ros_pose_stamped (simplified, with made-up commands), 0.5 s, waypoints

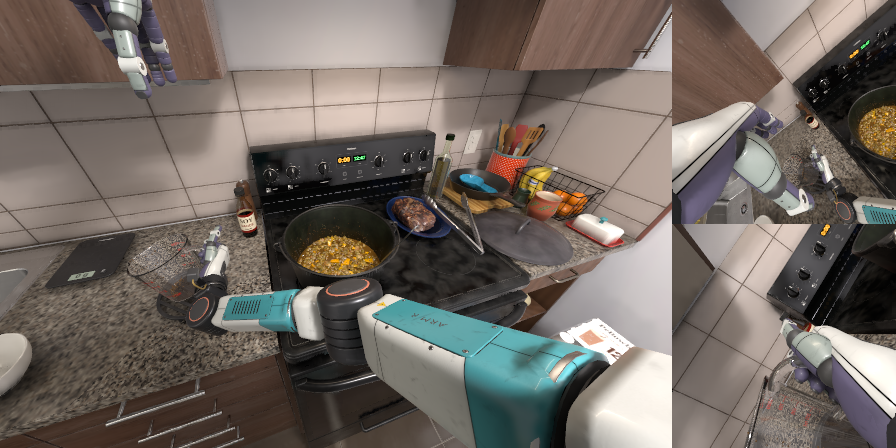R 673 183 1064, 72 68 12, 69 -72 -6, 0, tips 54 100 78, 20 31 64, 5 27 57, -11 25 49, -26 28 53. L 516 83 1445, 0 0 -100, -100 0 0, 93, tips 15 10 122, 21 -103 119, 4 -105 123, -13 -106 119, -28 -102 98. Camera 114 -26 1476, 76 -25 -60, -31 -95 0
right_pose: {position: {x: 0.6731, y: 0.1828, z: 1.0645}, orientation: {x: -0.623, y: -0.227, z: -0.687, w: 0.297}}
right_gripper: {position: 0.0000}
right_thumb: {thumb_x: 0.0543, thumb_y: 0.0996, thumb_z: 0.0777}
right_index: {index_x: 0.0203, index_y: 0.0307, index_z: 0.0641}
right_middle: {middle_x: 0.0052, middle_y: 0.0272, middle_z: 0.0570}
right_ring: {ring_x: -0.0110, ring_y: 0.0246, ring_z: 0.0493}
right_little: {little_x: -0.0259, little_y: 0.0279, little_z: 0.0529}
left_pose: {position: {x: 0.5158, y: 0.0831, z: 1.4445}, orientation: {x: 0.708, y: -0.707, z: 0.000, w: 0.001}}
left_gripper: {position: 0.0931}
left_thumb: {thumb_x: 0.0150, thumb_y: 0.0097, thumb_z: 0.1220}
left_index: {index_x: 0.0212, index_y: -0.1034, index_z: 0.1191}
left_middle: {middle_x: 0.0040, middle_y: -0.1049, middle_z: 0.1229}
left_ring: {ring_x: -0.0125, ring_y: -0.1056, ring_z: 0.1194}
left_little: {little_x: -0.0284, little_y: -0.1015, little_z: 0.0984}

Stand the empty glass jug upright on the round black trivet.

right_pose: {position: {x: 0.6642, y: 0.1642, z: 1.0432}, orientation: {x: -0.626, y: -0.224, z: -0.685, w: 0.297}}
right_thumb: {thumb_x: 0.0583, thumb_y: 0.0986, thumb_z: 0.0787}
right_index: {index_x: 0.0223, index_y: 0.0330, index_z: 0.0593}
right_middle: {middle_x: 0.0052, middle_y: 0.0301, middle_z: 0.0537}
right_ring: {ring_x: -0.0112, ring_y: 0.0272, ring_z: 0.0477}
right_little: {little_x: -0.0270, little_y: 0.0282, little_z: 0.0508}
left_pose: {position: {x: 0.5138, y: 0.0833, z: 1.4450}, orientation: {x: 0.707, y: -0.707, z: 0.000, w: 0.001}}
